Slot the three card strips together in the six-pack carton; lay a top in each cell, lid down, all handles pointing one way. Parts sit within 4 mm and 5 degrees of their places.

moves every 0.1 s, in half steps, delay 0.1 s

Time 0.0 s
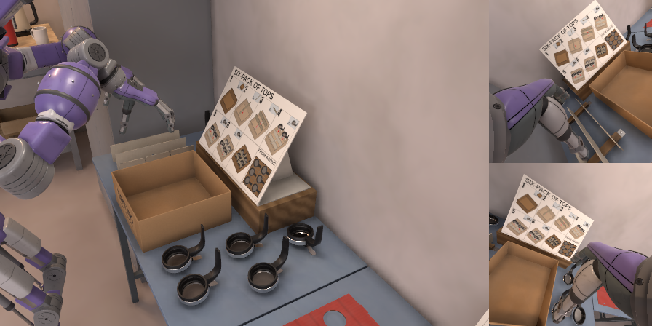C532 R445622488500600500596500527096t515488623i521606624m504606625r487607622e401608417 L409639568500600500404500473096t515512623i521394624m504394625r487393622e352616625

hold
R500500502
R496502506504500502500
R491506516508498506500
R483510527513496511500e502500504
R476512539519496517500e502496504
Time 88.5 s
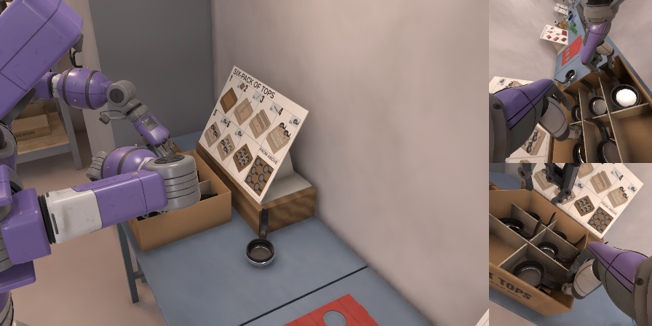C532 R445686477500600500587500550007t516531624i517562625m506545562r490543556e475613415 L445665520516597519423500564023t515480624i515427625m507457574r490460566e347611531

hold
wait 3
R498500502
hold
hold
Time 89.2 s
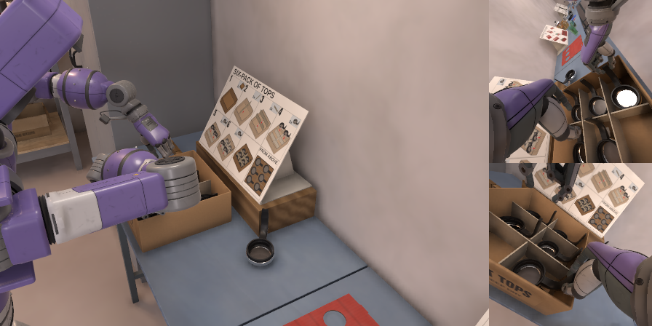C532 R445686477500600500587500550007t516531624i517562625m506545562r490543556e475613415 L445665520516597519423500564023t515480624i515427625m507457574r490460566e347611531

hold
Rt501509497i501491497 L523502487500494500500
Rt499500500i500499500 L549504472500490500500
Rt500499500i500501500 L576508456500486500500
Rt500499500i500502500 L596508445500482500500
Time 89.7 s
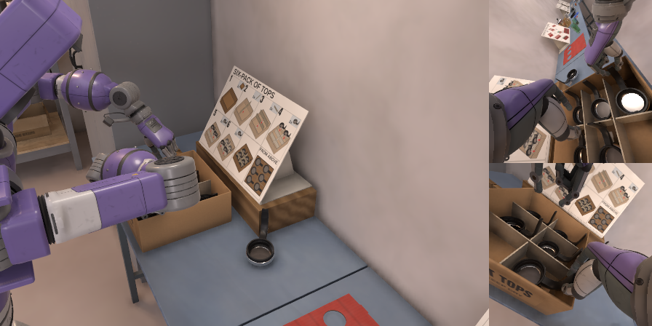C532 R445686477500600500587500550008t516530624i516562625m506545562r490543556e475613415 L450665516515597520421500561023t515480624i515427625m507457574r490460566e352612532

Rt500498500i500502500 L607508437500480500500
R502496500t500498500i500502500 L611508435500478498500
R500474502t500492500i500508500m500499504r500498504 L613510435500478498500
R500448498t500492500i499508500m500499506r500499505e506464496 L611510437502478498500
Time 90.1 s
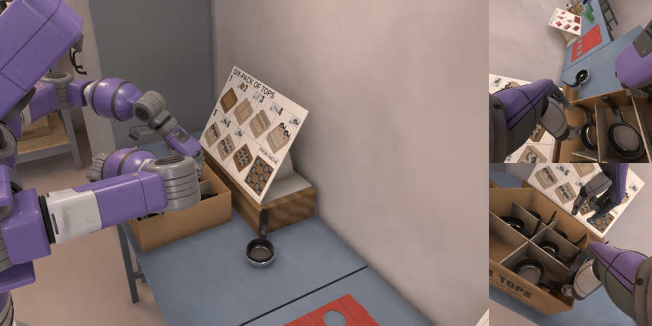C532 R445686477500600500587500550012t516528624i516565626m506545562r490543556e475613415 L472667504511597521413500549023t515480624i515427625m507457574r490460566e376616531

R511434481500492500500m500501507r500499505e519450473 L613510435502478500500
R526432459500482500500t499498500m500500506r500499505e537446438 L613510435500478500500
R546450424500470500500m500500505r500499505e551452393 L609512437500478498500
R559470397498462500500m500499504r500499504e557462349 L605516439502480498500
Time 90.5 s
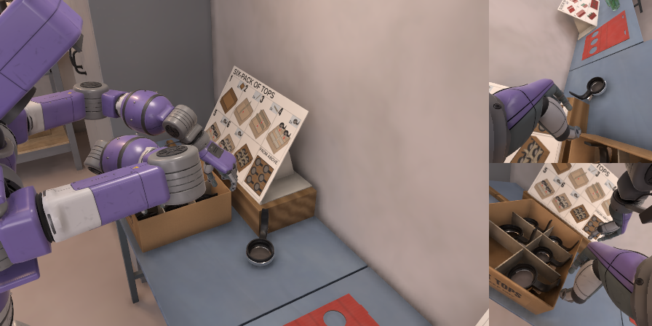C532 R447673473500600500583499555023t516521624i515573626m506545570r490541562e479604408 L496669490507597523406499534023t515480624i515427625m507457574r490460566e403619521

R565482389498458502500m500500502e544470322 L597522443502482498500
R565486385500456502500m500500501e523476301 L586530450502484498500
R565488385500456500500m500500501e496482292 L558538465502488498500
R565488387498458500500e467488301 L531536483
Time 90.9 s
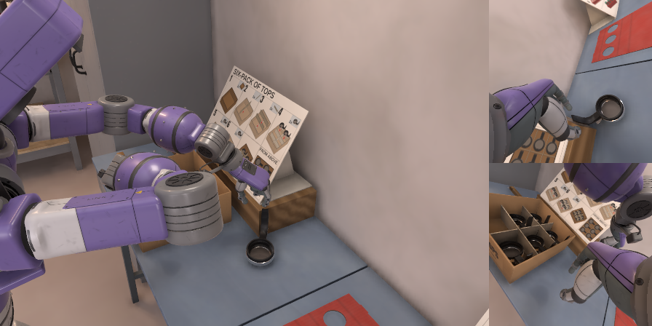C532 R461668449500600500562500578023t515521625i515573626m506544573r490540566e488597371 L517674477505597524402500521023t515480624i515427625m507457574r490460566e423622503

R563488389498458500500e443492310 L514524495500496500500
R557488399500460500500 L504510500500498500500
R546488424500470500500
R534492448500478500500e457522432
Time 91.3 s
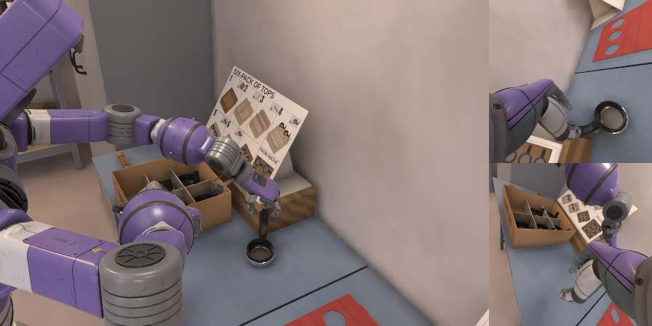C532 R474665426500600500535500594023t515521625i515573626m506543574r490540566e477596332 L521679475504597524401500517023t515480624i515427625m507457574r490460566e427624497

R517498475
hold
hold
hold
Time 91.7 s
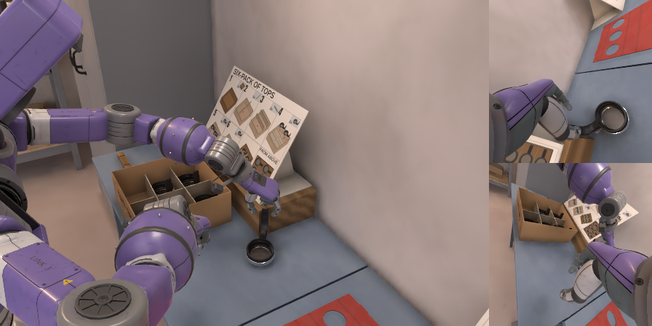C532 R479664419500600500526500597023t515521625i515573626m506544574r490540566e471599322 L521679475504597525402500517023t515480624i515427625m507457574r490460566e427624497

L498526500
L498556502
L498572502
L500574502
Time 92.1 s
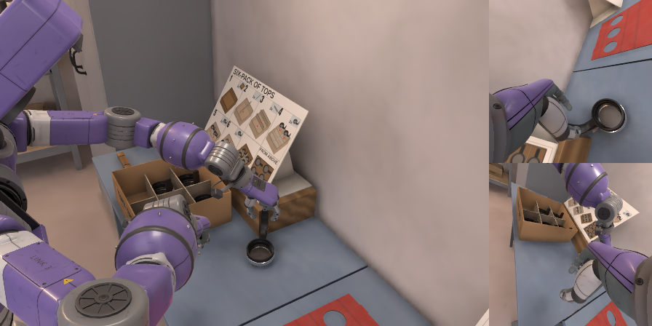C532 R479665419500600500526500597023t515521625i515573626m506544574r490540566e472599322 L521685475504597525402500517023t515480624i515427625m507457574r490460566e427627496

L500568500
L500558500e501522484
L498546492
L497534486
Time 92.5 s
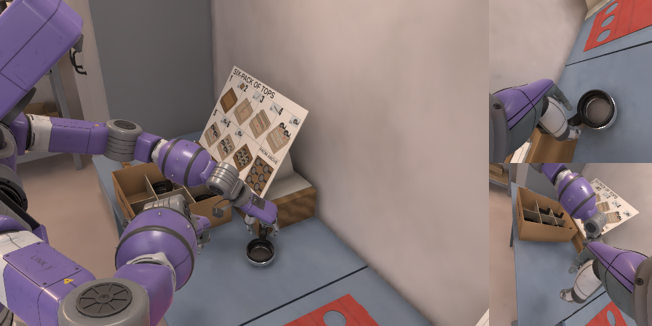C532 R479665419500600500526500597023t515521625i515573626m506544574r490540566e472599322 L521700475504597525402500517023t515480624i515427625m507457574r490460566e427634492

L497518476
L495506470
L494496468
L495488470
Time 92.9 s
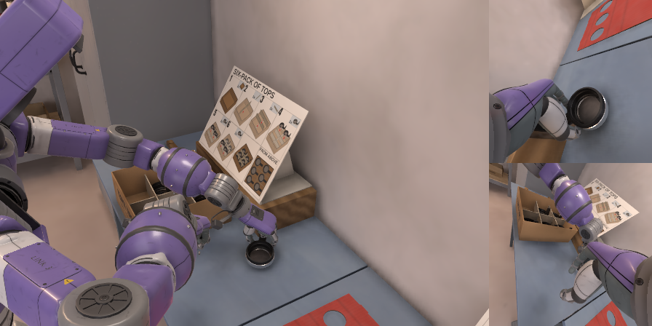C532 R479664419500600500526500597023t515521625i515573626m506544574r490540566e472599322 L520704471504597525402500517023t515480624i515427625m507457574r490460566e427637489

L497466486
L500440502
L500416508
L500402506496502500500e501446530
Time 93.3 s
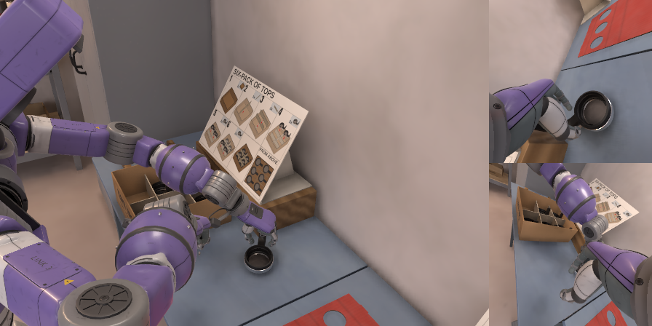C532 R479664419500600500526500597023t515521625i515573626m506544574r490540566e472599322 L520697467504597525401500517023t515480624i515427625m507457574r490460566e427634491

L505414524484500505500
L508432546472500507500
L509464554468500506500
L508488546470500503500
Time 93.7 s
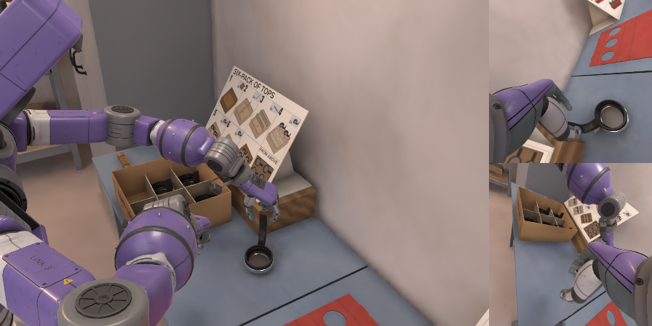C532 R479665419500600500526500597023t515521625i515573626m506544574r490540566e472599322 L520679472502599514402499518023t515480624i515427625m507457574r490460566e426625498

L505500526482500503500
hold
hold
hold
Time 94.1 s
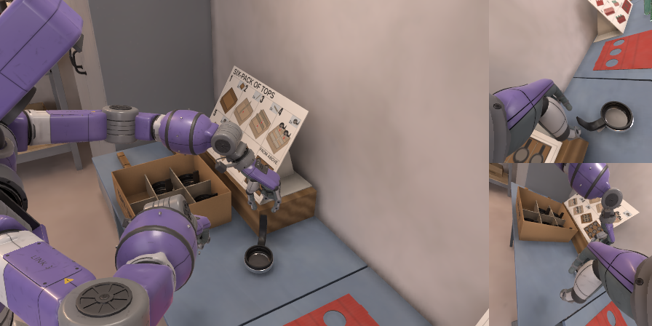C532 R479665419500600500526500597023t515521625i515573626m506544574r490540566e472599322 L521677478500600500402500518023t515480624i515427625m507457574r490460566e425625499

L500522498500498500500t500498500i500503500
L500542498t500496500i500505500
L500548498t500496500i500505500
L500540498t500496500i500505500
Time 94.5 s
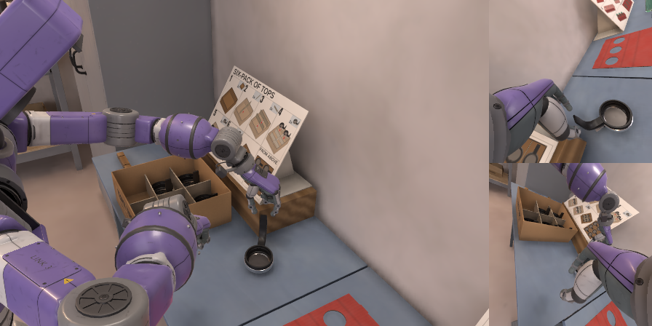C532 R479665419500600500526500597023t515521625i515573626m506544574r490540566e472599322 L521682478500600500401500517020t515478624i515429625m507457574r490460566e425628498

L498526500t500497500i500505500
Lt500497500i500505500
Lt500497500i500505500
Lt500496500i501506500
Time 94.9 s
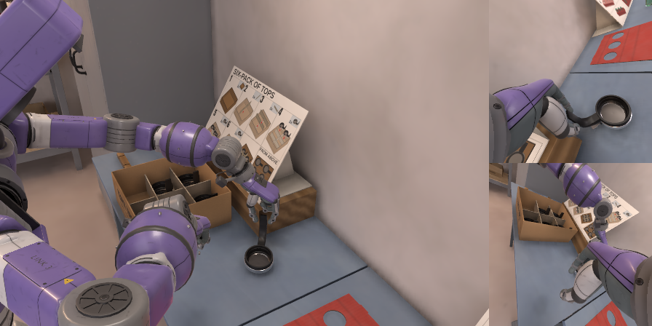C532 R479664419500600500526500597023t515521625i515573626m506544574r490540566e472599322 L521687478500600500401500517013t515474624i515435626m507457574r490460566e425630497

Lt500496500i501506500
Lt499500500i500502499
Lt500493498i501507497m500499499r500500499
Lt501486496i502513495m500500497r500500497
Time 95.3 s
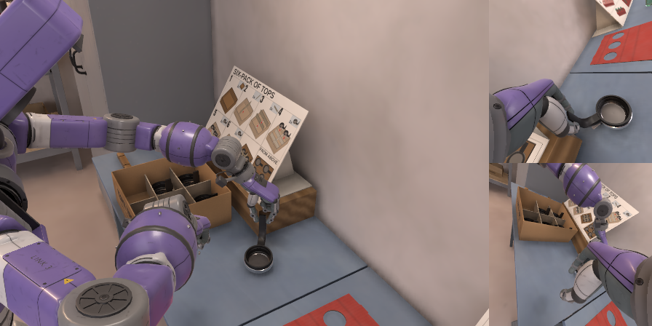C532 R479664419500600500526500597023t515521625i515573626m506544574r490540566e472599322 L521687478500600500401500517010t515472625i516439626m507457574r490460566e425630497

L500496500t502482494i503517494
L500470500m500500497r500500497
L500438500m500500497r500500497
L496402502500502500500i502517494m500500497e499448524
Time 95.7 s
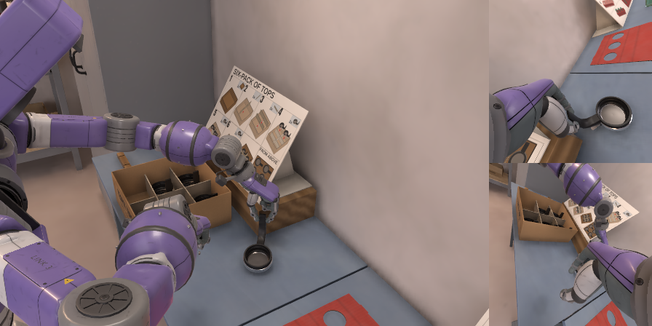C532 R479665419500600500526500597023t515521625i515573626m506544574r490540566e472599322 L521685478500600500401500517007t515470624i516440625m507457571r490460563e425629497

L488378503500508500500t501484496m500500497r500500497
L467372512500524500500
L441384519500544502500m500500497r500499497
L415416530500562502500
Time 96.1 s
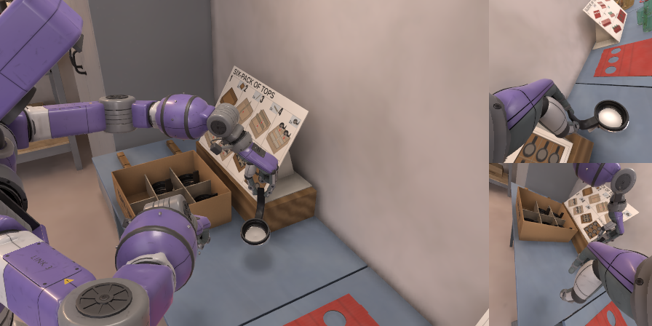C532 R479664419500600500526500597023t515521625i515573626m506544574r490540566e472599322 L518661479501600501403501525008t515471624i516440625m507456568r490460559e423618504

L398450537498576502500t502483495m500500497r500499498
L388478539498584502500
L388494537498584502500m500499498r499499499e450508538
L390502537498584502500e455508530
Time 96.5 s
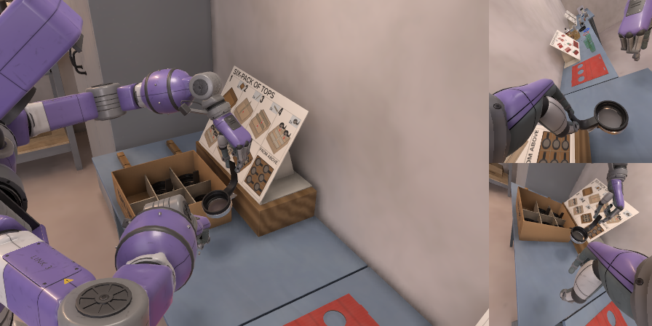C532 R479665419500600500526500597023t515521625i515573626m506544574r490540566e472599322 L498648486501600501428500570008t515471624i516440625m507456565r490458557e411616516

L392502537498582502500e463506524
L390502539500584502500e465504522
L390502537500582502500e469502517
L392502535498582504500e469500515
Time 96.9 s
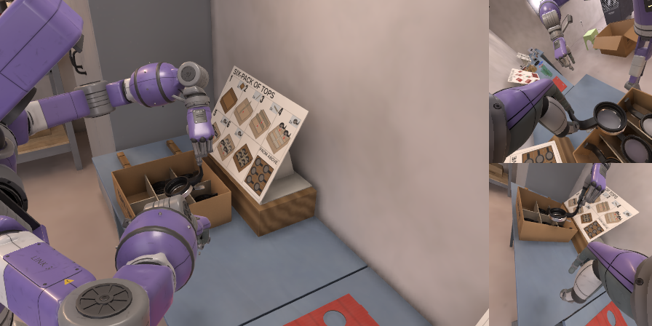C532 R479665419500600500526500597023t515521625i515573626m506544574r490540566e472599322 L474648494501600501482499598008t515471624i516440625m507455564r489458556e402618522

L390502537500582504500e463482520
L392504537500582504500e453464524
L392500537500582502500e449450524
L392502537500580502500e443448523
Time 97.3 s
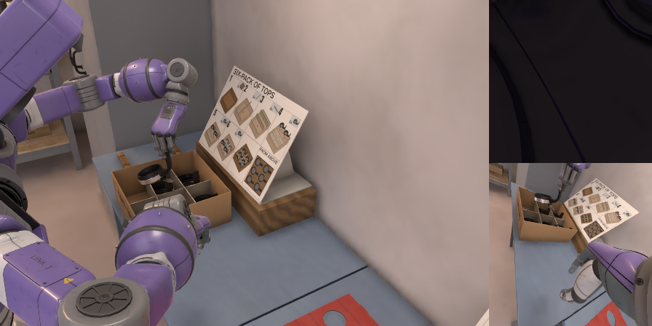C532 R479664419500600500526500597023t515521625i515573626m506544574r490540566e472599322 L450648502501600501541499591008t515471624i516440625m507455564r489458556e393614527

L402502535498574504500e447446517
L419502528498558504500e453454512
L445502519500540502500e468460506
L472502509500520502500
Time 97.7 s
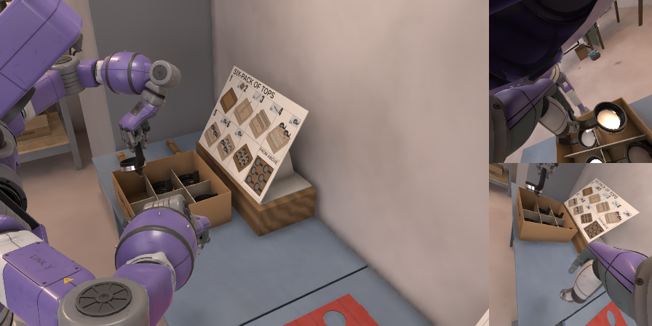C532 R479665419500600500526500597023t515521625i515573626m506544574r490540566e472599322 L429648509501600500582499558008t515471624i516440625m507455564r489458556e381603531

hold
hold
L502500500500500502500
hold
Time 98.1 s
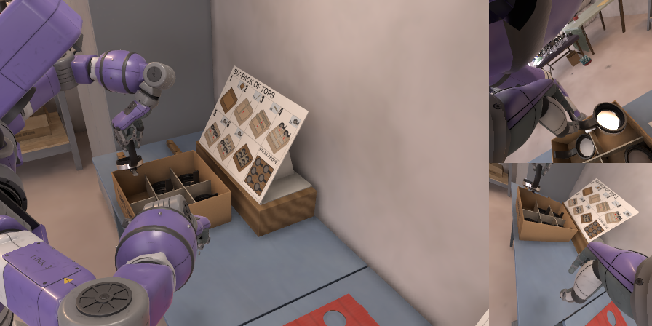C532 R479665419500600500526500597023t515521625i515573626m506544574r490540566e472599322 L426648510500600500586500550008t515471624i516440625m507455564r489458556e379600531

L500504498
L500524496e498494500
L500548494e500492500
L500570494e502502500
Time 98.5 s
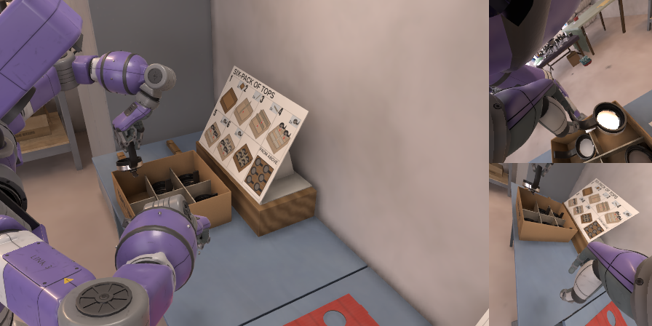C532 R479665419500600500526500597023t515521625i515573626m506544574r490540566e472599322 L426651510500600500587501550008t515471624i516440625m507455564r489458556e379600531

L500582498t503483495i503516494m500500499r500499499e506516500
L498590500e508528500
L500588500e510534500
L502574496500502498500e514528497
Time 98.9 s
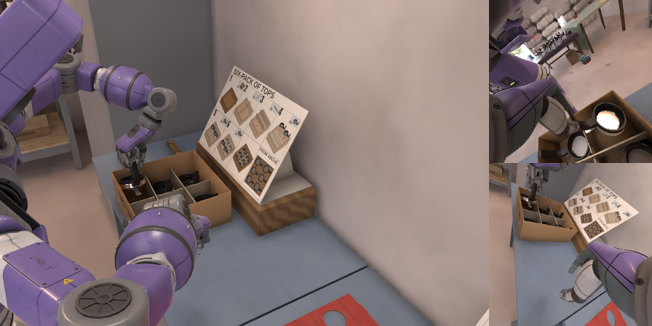C532 R479664419500600500526500597023t515521625i515573626m506544574r490540566e472599322 L426668509499600500587501550008t516471624i516440625m507455563r489457555e381603531

L504560492
L504544492
L504532492
L506526492
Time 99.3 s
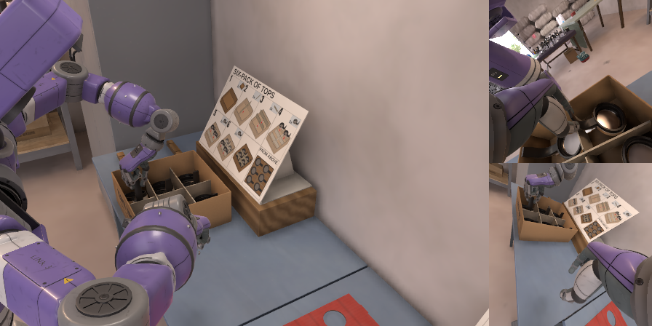C532 R479665419500600500526500597023t515521625i515573626m506544574r490540566e472599322 L426682508500600500587500549008t516471624i516440625m507455563r489457555e384609530

L506524492
L504514494
hold
hold
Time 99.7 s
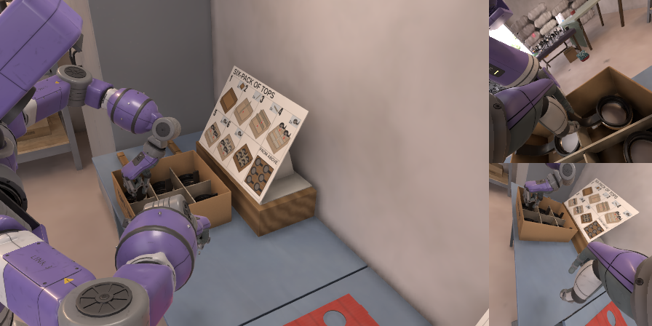C532 R479665419500600500526500597023t515521625i515573626m506544574r490540566e472599322 L427686506500600500587500549008t516471624i516440625m507455563r489457555e386611529

hold
L500498500t501491498i501508498
Lt499500500i500501500
L500498500t500501500i500499500
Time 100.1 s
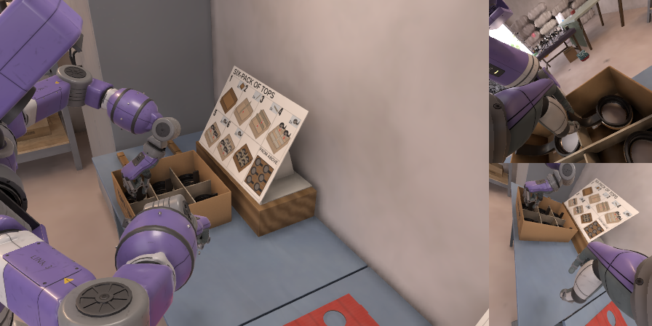C532 R479665419500600500526500597023t515521625i515573626m506544574r490540566e472599322 L427686506500600500587500549009t516471624i516439626m507455563r489457555e386611529

Lt500502500i500499500
Lt500502500i500498500
L500496500t501502500i500498500
L500476500t500507500i500490500m500501504r500502504
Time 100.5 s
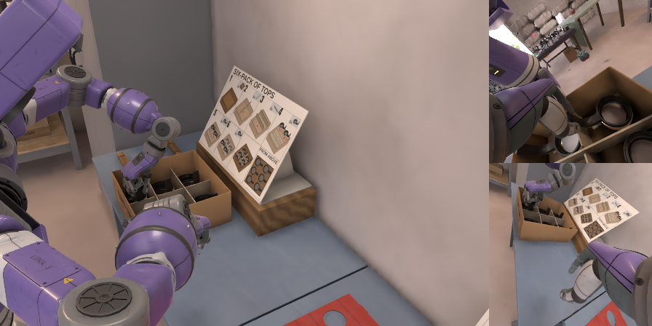C532 R479665419500600500526500597023t515521625i515573626m506544574r490540566e472599322 L427686506500600500587500549012t516474624i516437626m507455563r489457555e386611529

L500450500i499490500m500502507r501503506
L500424500t499504500m499502507r501502507e488464505
L500406500m499500506r500501506e488454503
L500390500m499499505r500500504
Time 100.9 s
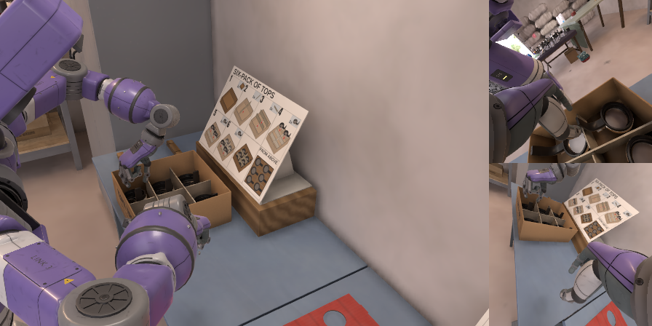C532 R479665419500600500526500597023t515521625i515573626m506544574r490540566e472599322 L427673506500600500587500549022t516480624i515427626m506458570r490459562e384607530

L500394500m500500502r500500503
L500418500m500499502
L500444500
L500472502
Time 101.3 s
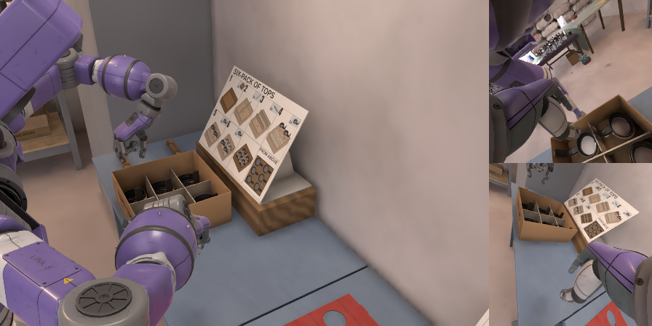C532 R479665419500600500526500597023t515521625i515573626m506544574r490540566e472599322 L427653506501600500587500549023t515480624i515427626m506457573r490460566e381598530

Lm500500501
L500500500
hold
hold
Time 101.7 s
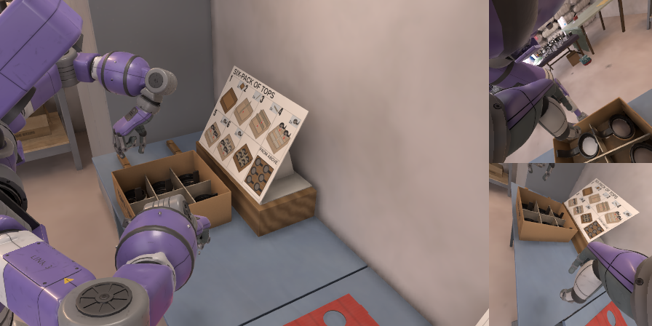C532 R479665419500600500526500597023t515521625i515573626m506544574r490540566e472599322 L427651506500600500587500549023t515480624i515427626m506457574r490459566e381597530

hold
hold
hold
hold
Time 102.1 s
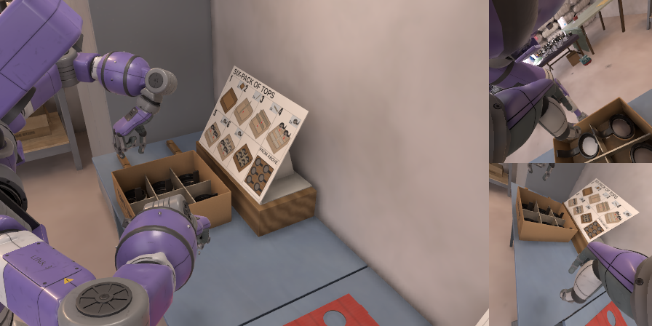C532 R479664419500600500526500597023t515521625i515573626m506544574r490540566e472599322 L427651506500600500587500549023t515480624i515427626m506457574r490459566e381597530

hold
hold
hold
hold
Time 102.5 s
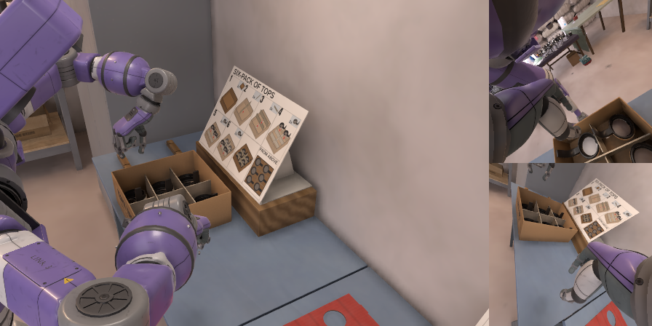C532 R479664419500600500526500597023t515521625i515573626m506544574r490540566e472599322 L427651506500600500587500549023t515480624i515427626m506457574r490459566e381597530

done
